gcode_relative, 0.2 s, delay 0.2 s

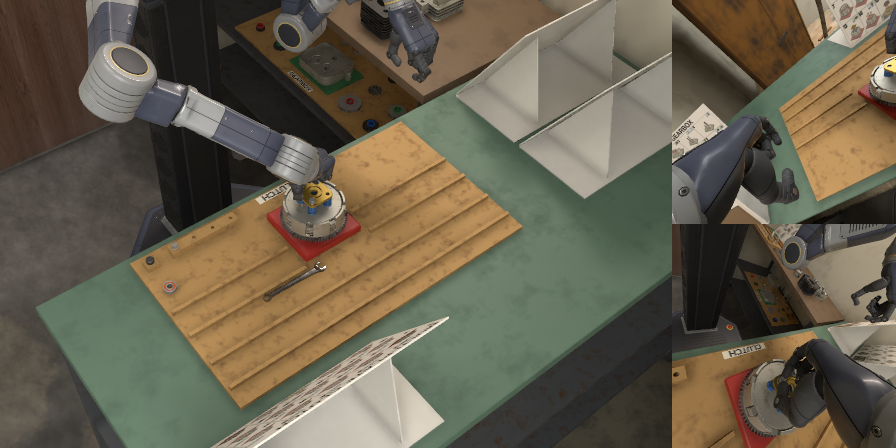R 427 -45 108, -2 2 -100, -60 80 3, 0, tips 17 36 106, 19 56 108, 6 45 63, -10 43 57, -22 42 51. L 363 259 202, 0 0 -100, -100 0 0, 24, tips 16 -20 106, 16 -74 108, 6 -44 74, -10 -40 66, -22 -39 59. Base. Camera 1306 -699 1303, -49 42 -76, 61 79 3

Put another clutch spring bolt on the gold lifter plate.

T1 G91 G1 X0.0 Y-0.6 Z0.1 A-0.1 B0.5 C-14.8 S0.0
T2 G91 G1 X0.0 Y0.0 Z0.0 A0.0 B0.0 C0.0 S24.4
